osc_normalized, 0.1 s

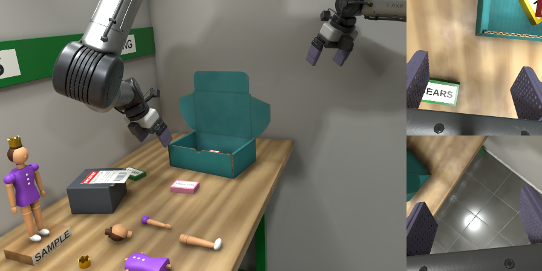R 479 -6 304, 19 42 -89, 79 -61 -12, 94. L 171 431 113, 47 -7 -88, -15 -99 0, 93. Base. Camera -639 -207 445, 82 47 -31, 48 -88 -7

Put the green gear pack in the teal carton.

[0.000, 0.000, 0.000, 0.000, 0.000, 0.000, -1.00, -0.079, 0.088, -0.006, -0.002, -0.005, -0.010, -0.98, 0.000, 0.000, 0.000]
